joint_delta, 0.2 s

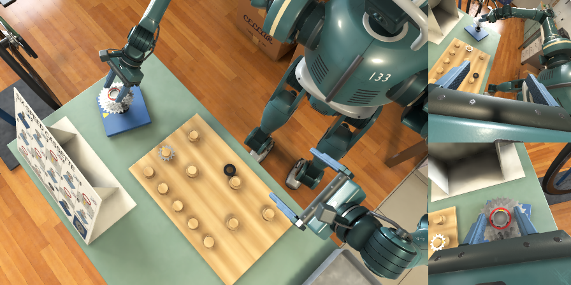R joints 49 97 -68 104 -118 33 39, 461 -556 148, 66 -17 -73, -23 -97 2, 54. L joints 84 28 -45 84 -56 91 -20, 443 33 449, -26 -81 -53, -95 11 30, 110. Torso joints 428. Base. Camera 665 -16 1084, -27 -18 -95, -61 80 2

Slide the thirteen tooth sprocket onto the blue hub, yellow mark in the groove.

R511503518519498540519500 L500501500501500500500500
